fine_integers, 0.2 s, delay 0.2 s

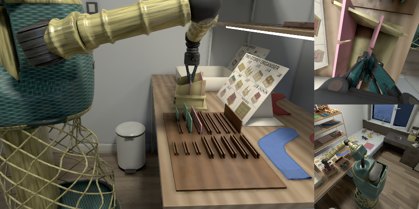R 700 130 133, 0 0 -100, -96 30 0, 3. Base. Camera 299 -1028 460, 17 91 -37, 98 -18 1
69999,12956,13349,-18630,25284,-85,329,0,0,0

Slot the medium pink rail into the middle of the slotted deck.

70016,12939,13228,-18631,25290,-102,2200,-1,0,-3
